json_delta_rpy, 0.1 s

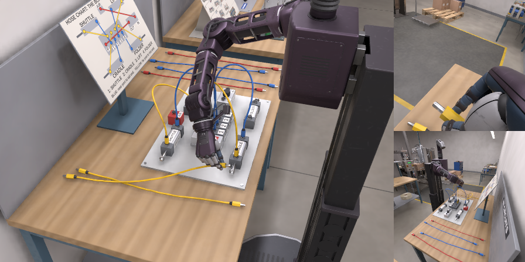R 257 122 1003, -45 -3 -89, -9 100 2, 3, tips 15 27 104, 13 48 106, 5 38 52, -8 37 47, -19 35 43. Base. Camera 66 949 1839, 23 -73 -64, -95 -30 -1

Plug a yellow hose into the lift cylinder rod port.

{"arm": {"position": {"x": 0.9, "y": 0.3, "z": -0.3}, "grip": 0.00}, "base": {"forward": -6.4, "left": -3.2, "turn_left": 1.1}}
